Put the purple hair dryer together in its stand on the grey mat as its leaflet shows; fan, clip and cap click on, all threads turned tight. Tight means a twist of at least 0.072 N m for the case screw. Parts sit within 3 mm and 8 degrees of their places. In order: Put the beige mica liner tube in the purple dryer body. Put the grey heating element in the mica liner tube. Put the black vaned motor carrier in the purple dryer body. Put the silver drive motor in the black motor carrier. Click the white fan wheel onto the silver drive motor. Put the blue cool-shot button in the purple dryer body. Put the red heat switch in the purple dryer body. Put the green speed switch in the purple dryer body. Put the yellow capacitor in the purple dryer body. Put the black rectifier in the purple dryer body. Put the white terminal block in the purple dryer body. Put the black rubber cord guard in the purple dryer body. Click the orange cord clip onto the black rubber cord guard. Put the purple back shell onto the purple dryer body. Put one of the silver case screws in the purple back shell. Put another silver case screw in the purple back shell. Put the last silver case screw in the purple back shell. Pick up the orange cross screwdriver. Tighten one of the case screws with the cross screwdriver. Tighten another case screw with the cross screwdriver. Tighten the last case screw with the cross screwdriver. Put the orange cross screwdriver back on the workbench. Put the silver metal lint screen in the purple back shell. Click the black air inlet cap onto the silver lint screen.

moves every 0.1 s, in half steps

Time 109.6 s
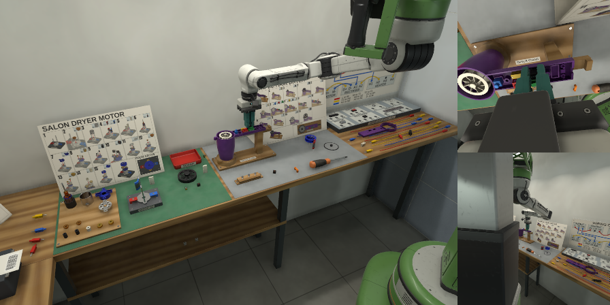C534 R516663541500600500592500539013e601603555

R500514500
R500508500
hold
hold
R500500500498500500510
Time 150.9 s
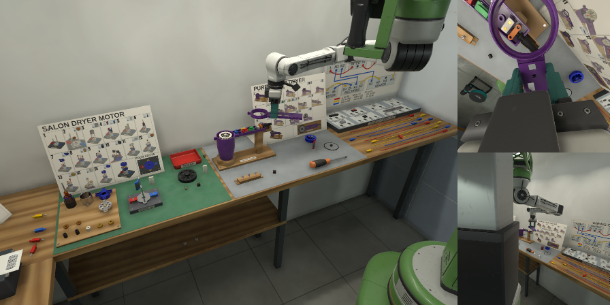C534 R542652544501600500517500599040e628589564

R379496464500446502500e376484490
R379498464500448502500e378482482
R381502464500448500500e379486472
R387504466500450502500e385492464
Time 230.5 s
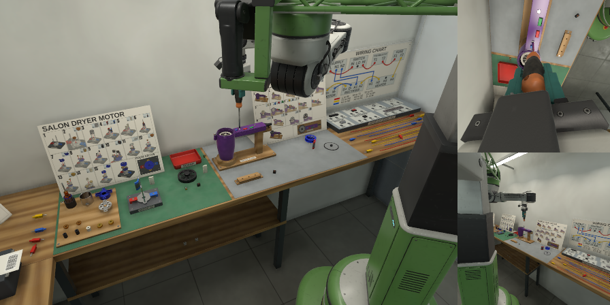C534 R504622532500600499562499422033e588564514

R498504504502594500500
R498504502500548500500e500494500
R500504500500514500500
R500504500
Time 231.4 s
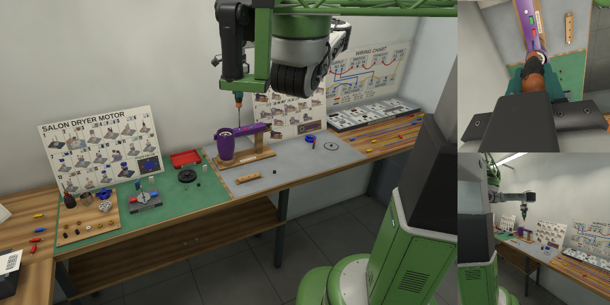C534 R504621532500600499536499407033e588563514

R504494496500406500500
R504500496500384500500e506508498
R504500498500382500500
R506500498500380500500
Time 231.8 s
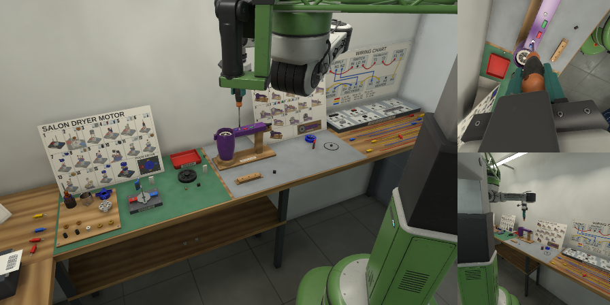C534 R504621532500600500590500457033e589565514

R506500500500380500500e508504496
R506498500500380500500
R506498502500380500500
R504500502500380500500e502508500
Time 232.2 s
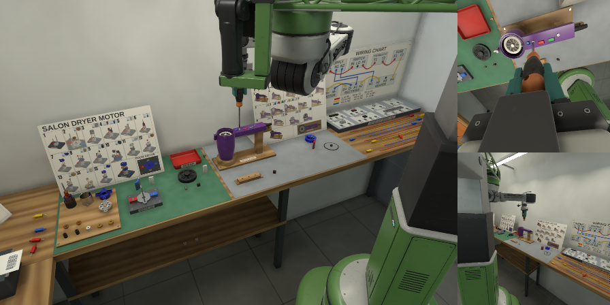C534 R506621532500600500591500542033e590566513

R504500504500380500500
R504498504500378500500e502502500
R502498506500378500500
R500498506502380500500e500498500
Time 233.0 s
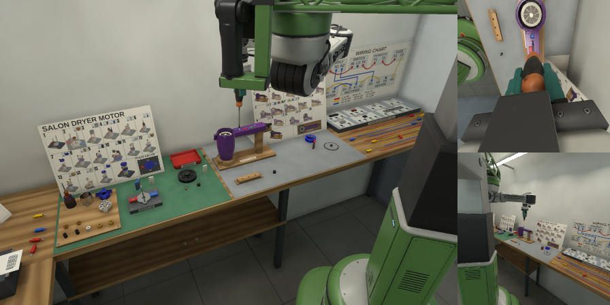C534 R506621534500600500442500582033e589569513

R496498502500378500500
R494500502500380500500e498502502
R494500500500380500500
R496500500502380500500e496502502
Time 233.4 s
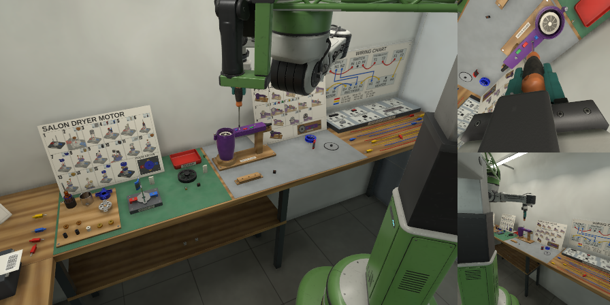C534 R505621534500600500400500507033e588569514

R496500498500386500500
R498502498500428500500
R498506500500480500500
R502508500500544500500e504502498
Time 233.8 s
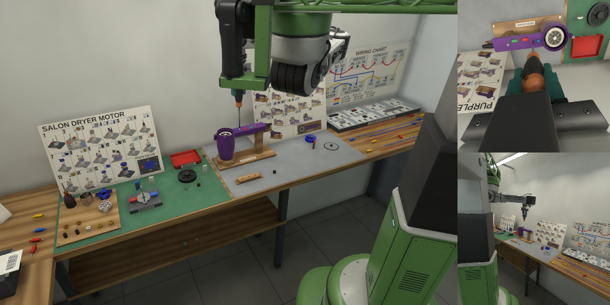C534 R504622534500600500410500456033e588570514

R504504502500592500500e504498498
R506504500500616500500
R506504500500622500500e508502496
R506504498500622500500
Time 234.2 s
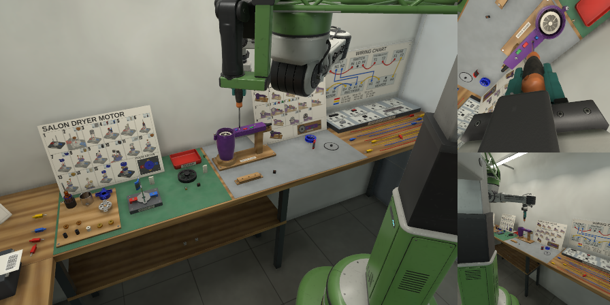C534 R505622534500600500404500529033e589570514

R504504496500622500500e508500496
R504504496500622500500
R502504494500622502500e508496496
R502504494500624502500
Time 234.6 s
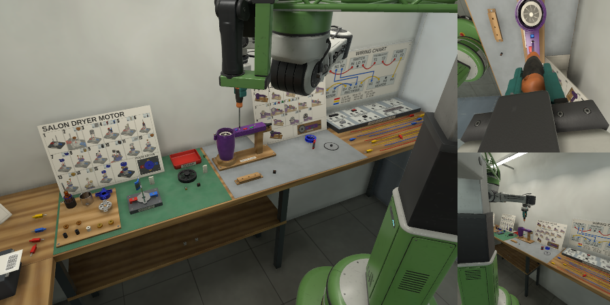C534 R506622534500600500461500592033e590569513

R500504494500624500500
R498504494500622500500
R498504494500622502500e502502498
R498504494502622502500
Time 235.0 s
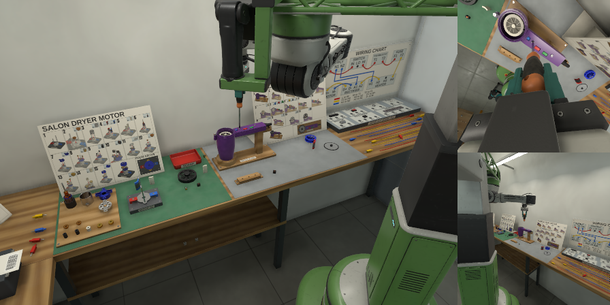C534 R506622532501600500547500588033e590569513

R496504496500622502500e498502500
R496504498500622502500
R494504498500622502500e500498500
R494504498502622500500
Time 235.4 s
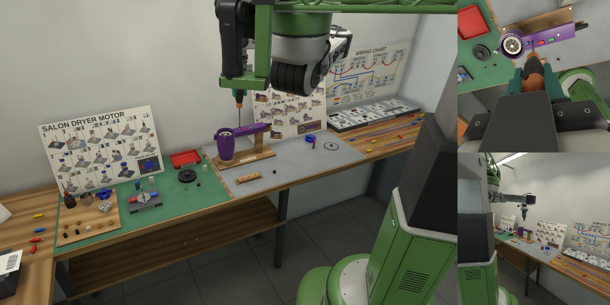C534 R505622532500600499598500520033e589569514

R494504500502622500500
R494504502500622500500e500498502
R496504504500622500500
R496504502502620500500
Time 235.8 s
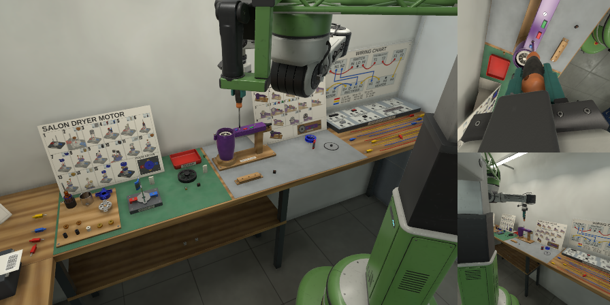C534 R504622532500600499578499437033e588568514

R496504502502612500500
R498504502500574500500
hold
hold
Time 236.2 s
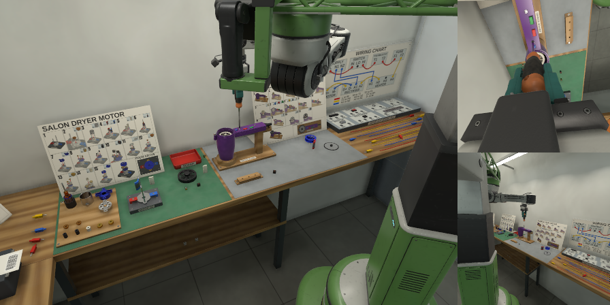C534 R504622532500600499534499406033e588568514

hold
R500498500
R500492500500492500500
R502490498500452500500e502488500
R504494496500408500500e504494498
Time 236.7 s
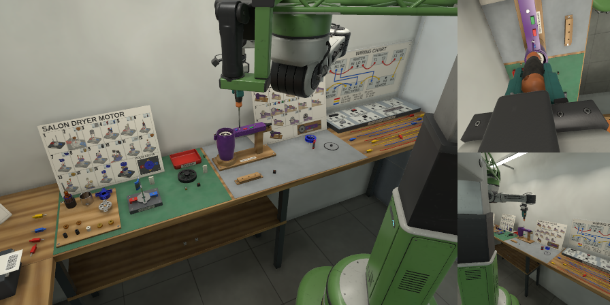C534 R504621532500600500547500412033e588567514

R504498496500384500500
R504500496500380500500
R506500498500380500500e508502496
R506500500500380500500
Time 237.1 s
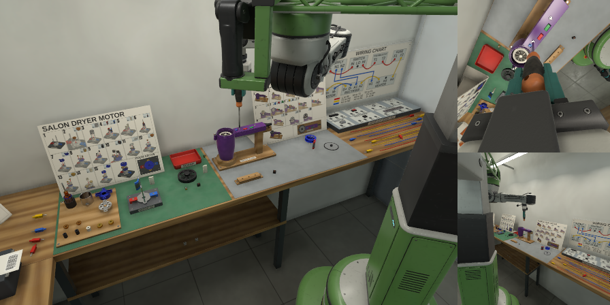C534 R505621532500600500597500478033e589568514

R506500500500380500500
R506500502500380500500
R506498504500378500500e504500498
R504498504500378500500
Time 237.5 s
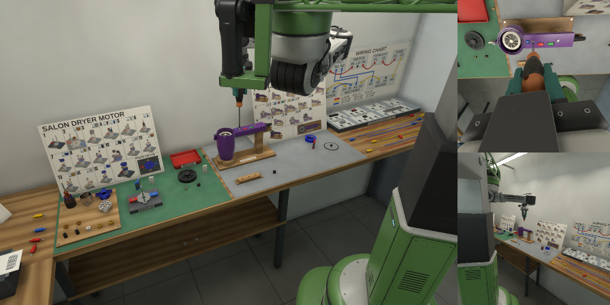C534 R506621532500600500579500561033e590569513

R502498504500380500500
R502498504500380500500e500504500
R500500506500380500500
R500500506502380500500e500498500
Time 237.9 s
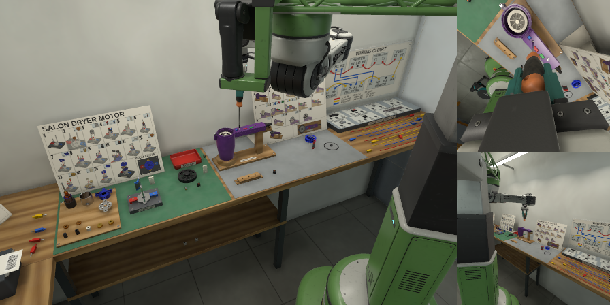C534 R506621533500600500504500600033e590571513

R498500504502378500500
R498500504500378500500
R496500504500380500500e496502502
R496498504500380500500
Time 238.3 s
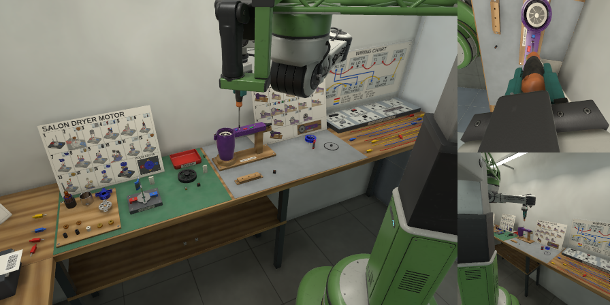C534 R506621534500600500426500567033e589571514

R496498502502380500500
R494500500500380500500e498502502
R494500498500378500500
R494500498500386500500
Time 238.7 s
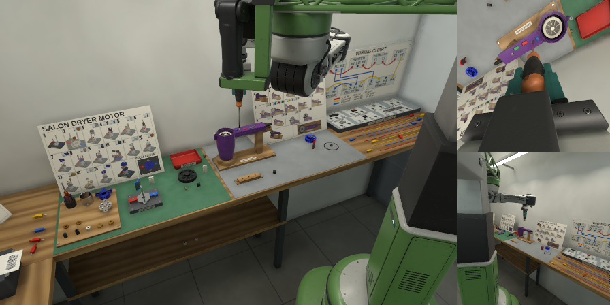C534 R505621534500600500401500485033e588571514

R496504498500428500500
R500506500500480500500
R502506500500544500500e506496498
R504504500500594502500
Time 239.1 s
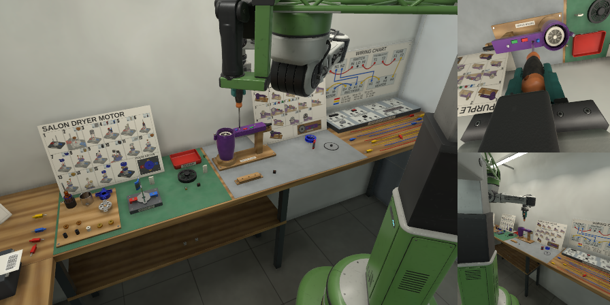C534 R504622534500600500406500467033e588572514

R506504500500616502500
R504504500500620500500e502504498
R504504498500622500500
R504504496500622500500e508502496
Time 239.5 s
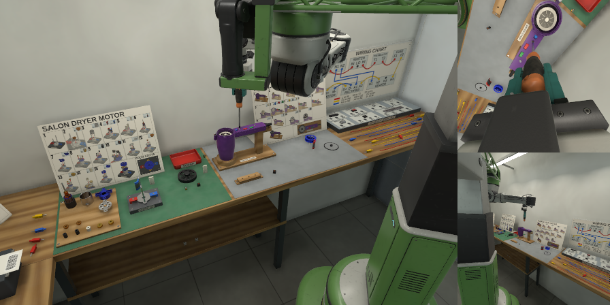C534 R506622534501600500413500549033e589572514

R504504496500622502500
R502504496500622502500e508498496
R502504494500624502500
R500504494500624502500
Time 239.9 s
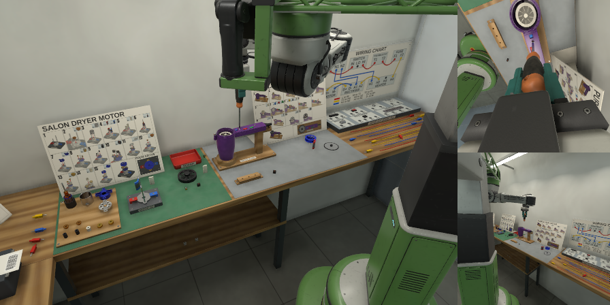C534 R506622533501600500483500599033e590571513

R498504494500622502500
R498504494500622502500e502500498
R496504496500622502500
R496504496500622502500
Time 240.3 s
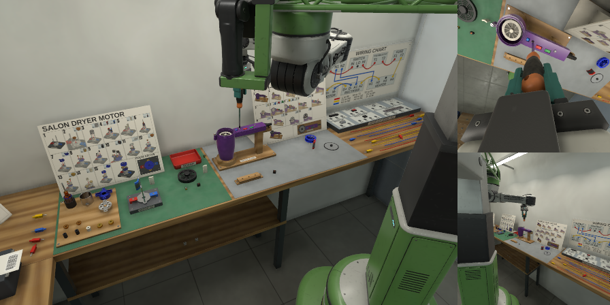C534 R506622532500600500565500576033e589572513

R494504496500622500500e498502502
R494504498502622500500
R494504500500622502500
R496504500500622502500e498502500
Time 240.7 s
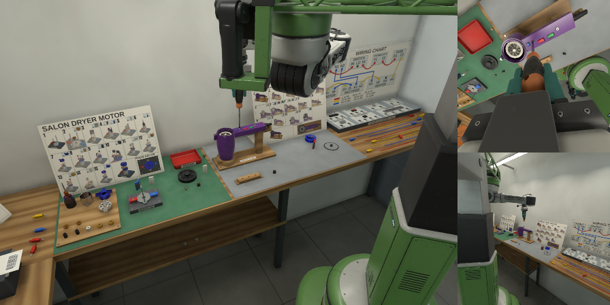C534 R505622532500600499600500499033e589572514

R494504500502622500500
R494504502502622500500
R496504504500624500500e496502502
R498504504500616502500
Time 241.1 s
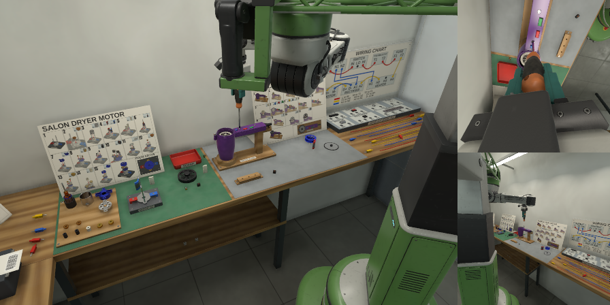C534 R504622532500600499563500422033e588572514

R498504502500574500500
hold
R500504500500506500500
hold
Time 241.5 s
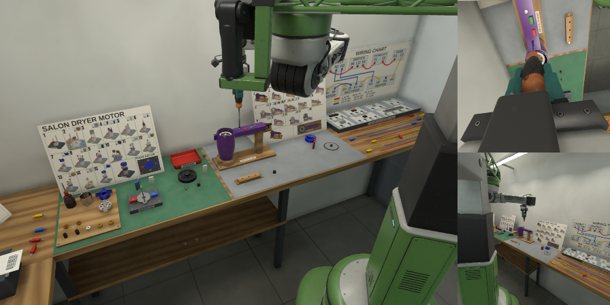C534 R504622532500600500535500406033e588572514

hold
R500498500
R500492500500492500500
R500492498500452500500
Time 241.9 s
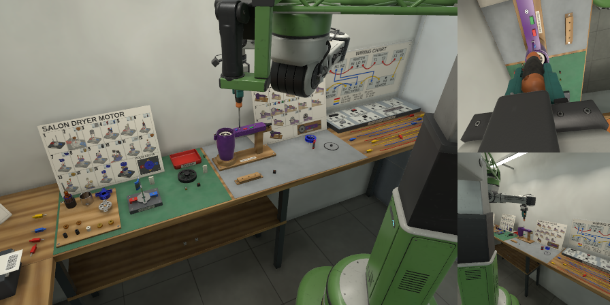C534 R504621532500600500540500408033e588572514

R502494496500408500500e500492500
R504498496500384500500
R506498498500380500500
R506500498500380500500e506502496
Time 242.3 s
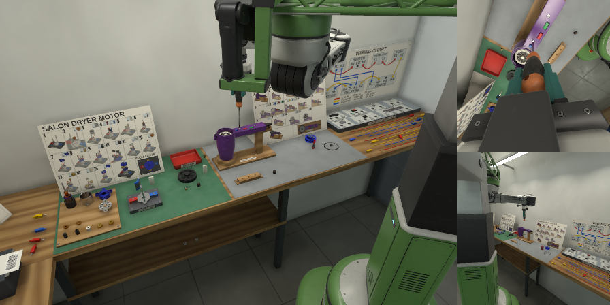C534 R505621532500600500594500467033e588572514

R506500498500380500500
R506500500500380500500
R506500502500380500500
R506498504500378500500e504500498
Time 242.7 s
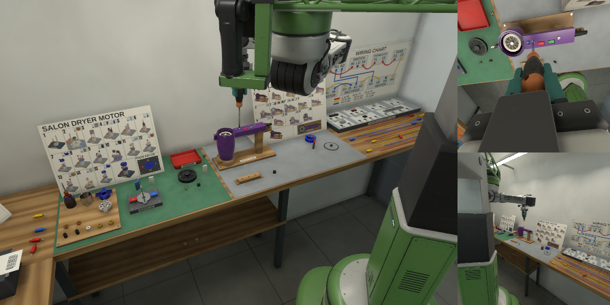C534 R506621532500600500586500552033e589573513

R504498504500378500500
R502500504502380500500e500496500
R502500506502380500500
R502498506500380500500
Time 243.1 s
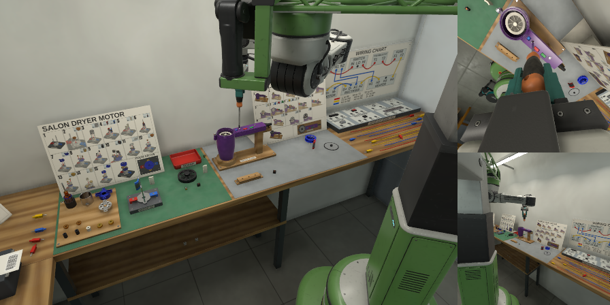C534 R506621533500600500515500599033e590572513

R500498506500380500500e500500500
R498500504500378500500
R496500504502378500500
R496500504500380500500
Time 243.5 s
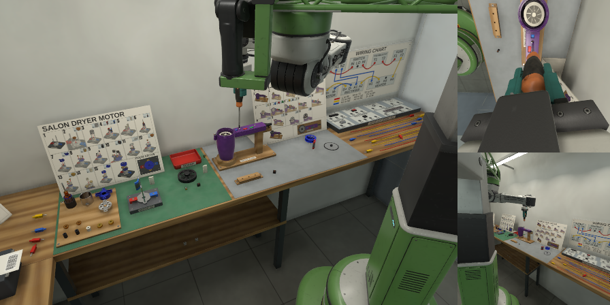C534 R506621534500600500433500574033e589573513

R496498502500380500500e498496502
R494498500500380500500
R494498500500378500500
R494500500500378500500e498502502
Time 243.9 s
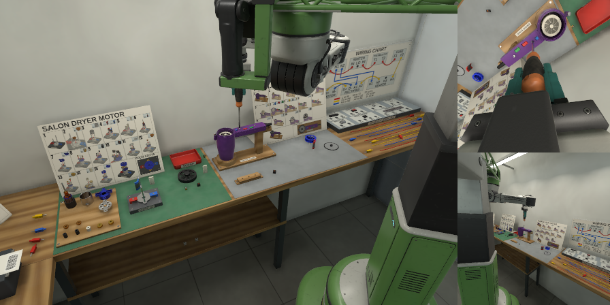C534 R505621534500600500400500496033e588573514

R496500498500388500500
R496504498500428500500
R498508500500480500500
R502506500500544502500
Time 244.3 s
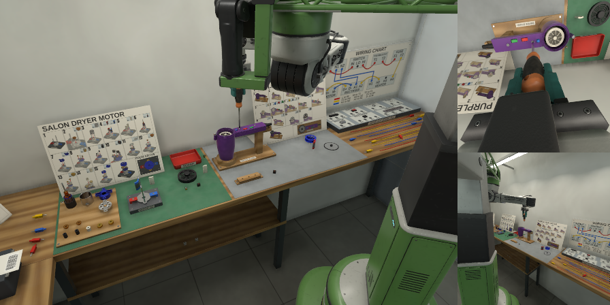C534 R504622534500600500408500460033e587574514

R504506500500594502500e508500496
R506504500500616500500
R504504500500622500500
R506504498500622502500
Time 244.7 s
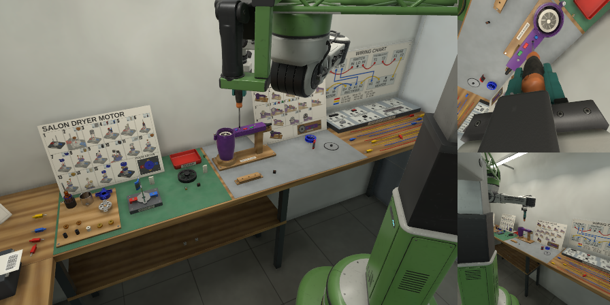C534 R505622534500600500408500540033e588574514

R504504496500622502500e504506496
R504504496500622502500
R502504496500622500500e504500498
R502504496500622502500
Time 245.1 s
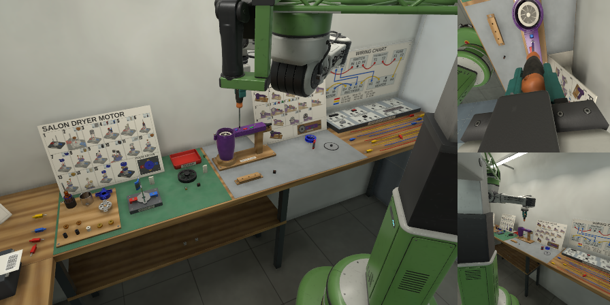C534 R506622533501600500472500596033e589574513

R500504494500622502500
R500504494500624502500e500506498
R498504494500624502500
R496504496500622502500e498502500
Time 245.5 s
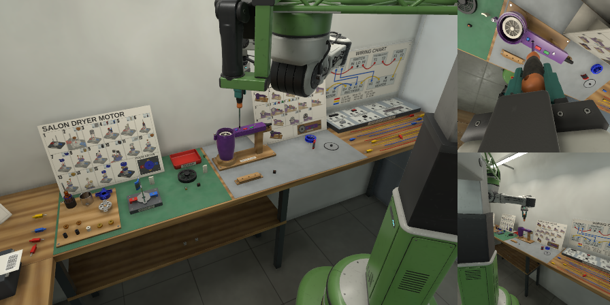C534 R506622532501600500556500583033e589575513

R496504496500622502500
R496504496502622502500
R494504498502622502500e498506500
R494504500500622500500
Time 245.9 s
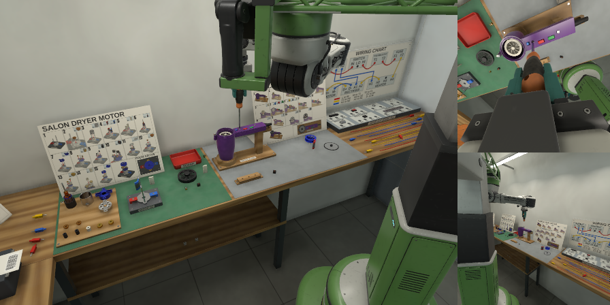C534 R505622532501600499600499510033e588575514

R494504500500622500500e498498502
R494504500502624500500
R496504502502624500500
R496504504500622500500
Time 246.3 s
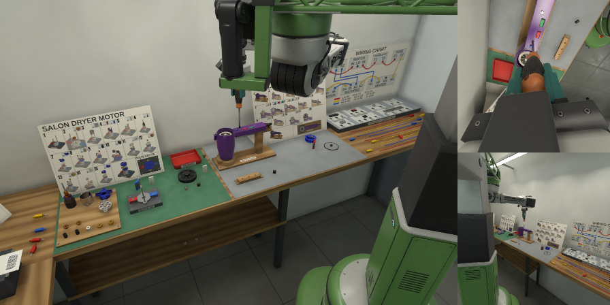C534 R504622532500600500571499429033e587575514

R498504504500614500500e500504500
R498504502502574500500
hold
R500504500500506500500
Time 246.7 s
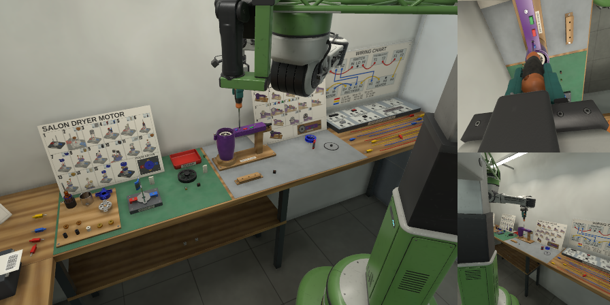C534 R504622532500600500535500406033e587575514

hold
hold
R500498500
R502492500500492500500
R502490498500452500500
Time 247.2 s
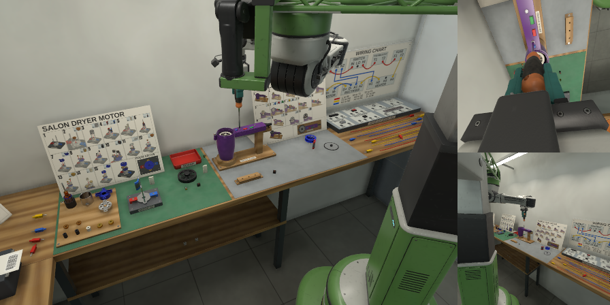C534 R504621532500600500540500408033e587575514

R504494496500408500500e504498498
R504500496500384500500
R506500498500380500500e502498498
R506500498500380500500
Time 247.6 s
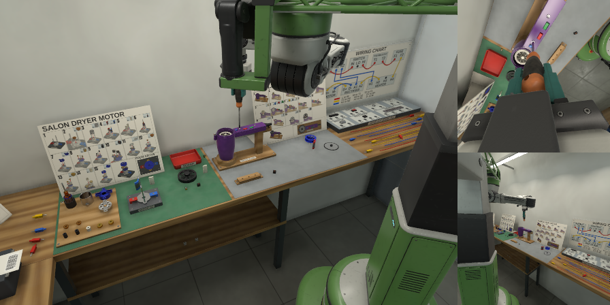C534 R505621532500600500594500467033e588575514

R506498500500380500500e506468498
R504498500500380500500e508460498
R506498502500380500500
R504500502500378500500e504496498
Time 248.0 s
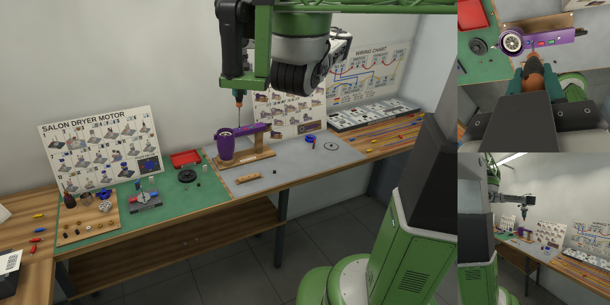C534 R506621532500600500586500552033e589571513

R504500504500378500500
R504500504500380498500
R502498506500380500500e500500500
R500498506500380500500
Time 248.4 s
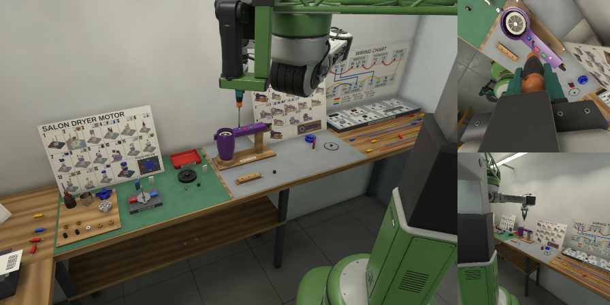C534 R506621533500600500515500599033e590571513

R500500506500380500500
R498500504500380500500e496502502
R498500504502378500500
R498498504502378500500e496496502
